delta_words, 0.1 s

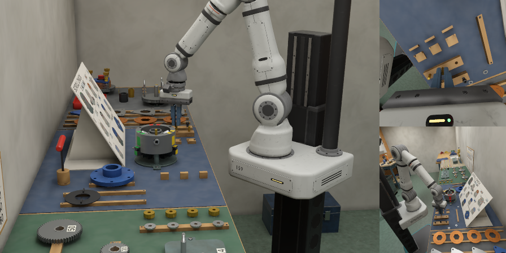R -46 553 1859, 0 100 0, -96 0 27, 6. Base. Camera 611, 0 29 96, 100 -1 0

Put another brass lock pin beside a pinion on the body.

R left 16 up 23 near 30 cw 3 close 6 B500500500
